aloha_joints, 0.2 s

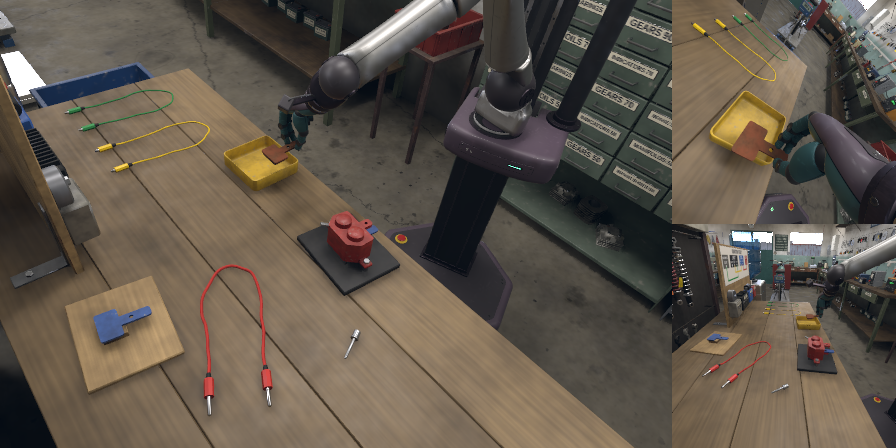R joints 28 33 -7 87 -39 59 100, 446 -373 92, -1 1 -100, -39 -92 0, 13, tips 15 33 124, 24 60 126, 6 61 125, -10 42 56, -22 42 51. Torso joints 618. Base. Camera 1225 79 741, -65 -27 -71, -47 88 9
[0.481, 0.578, -0.119, 1.525, -0.672, 1.037, 1.747, 0.13, 0.015, 0.033, 0.124, 0.024, 0.060, 0.126, 0.006, 0.061, 0.125, -0.010, 0.042, 0.056, -0.022, 0.042, 0.051, 0.618, 0.000, 0.000, 0.000]

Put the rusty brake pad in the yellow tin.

[0.561, 0.656, -0.134, 1.417, -0.659, 0.994, 1.652, 0.00, 0.017, 0.055, 0.116, 0.022, 0.049, 0.122, 0.005, 0.051, 0.120, -0.010, 0.042, 0.056, -0.021, 0.041, 0.052, 0.618, 0.000, 0.000, 0.000]
